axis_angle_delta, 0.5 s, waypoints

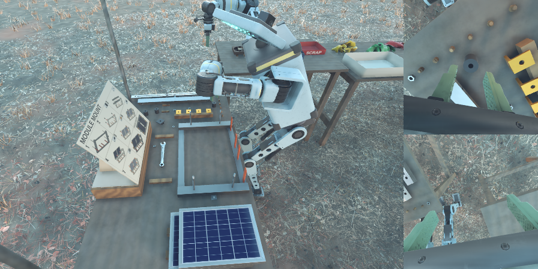R 415 -394 1093, 0 0 -100, 0 -100 0, 110. L 358 -35 871, 0 -1 -100, 63 78 -1, 42. Base. Camera 375 1136 1643, 4 -73 -69, -100 -5 0

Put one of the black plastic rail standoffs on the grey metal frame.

right position: 0.0 0.0 0.0
left position: -0.1 0.0 -4.1; rotation: 0.24 -0.11 -0.96 4.1
